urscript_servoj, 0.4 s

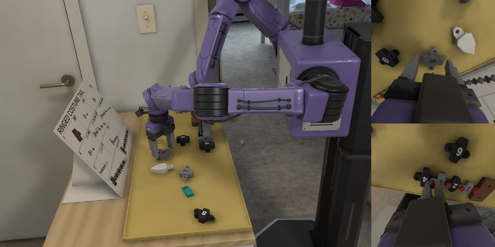R joints 142 -4 35 114 -21 -42 36, 398 -37 848, 0 0 -100, 54 -84 0, 12. L joints 98 15 67 77 -52 -86 -137, 549 40 825, 0 0 -100, 64 77 0, 67. Torso joints 686. Base. Camera 328 1081 1500, 11 -87 -48, -99 -8 -8
servoj([2.4710, -0.0625, 0.6093, 1.9868, -0.3716, -0.7356, 0.6227]) # right
rq_move(223) # right
servoj([1.7177, 0.2636, 1.1675, 1.3438, -0.9069, -1.4931, -2.3921]) # left
rq_move(74) # left
set_torso([0.686])
set_base([0.000, 0.000, 0.0000])

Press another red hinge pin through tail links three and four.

servoj([2.4122, -0.0919, 0.5883, 1.9709, -0.4260, -0.6795, 0.6368]) # right
rq_move(255) # right
servoj([1.6962, 0.2560, 1.1585, 1.3290, -0.9261, -1.4706, -2.4041]) # left
set_base([0.000, 0.000, 0.0003])
